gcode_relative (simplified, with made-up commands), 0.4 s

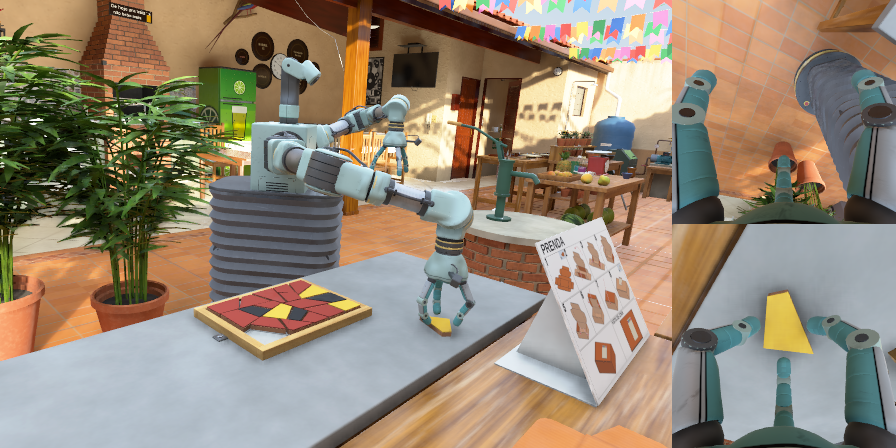R 479 -560 28, 0 0 -100, -89 45 0, 57, tips 0 -37 147, 31 18 147, -32 18 147. L 391 280 253, 0 0 -100, 26 -97 0, 142, tips 0 82 147, 71 -41 147, -71 -41 147. Base. Camera 287 -1550 454, -5 97 -23, 100 7 6

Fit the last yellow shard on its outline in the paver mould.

T1 G91 G1 X0.1 Y-0.2 Z-4.6 A0.0 B0.0 C0.0 S41.2
T1 M100 (thumb) 0.0 7.5 0.0
T1 M100 (index) -6.5 -4.2 0.1
T1 M100 (middle) 7.5 -4.3 0.0
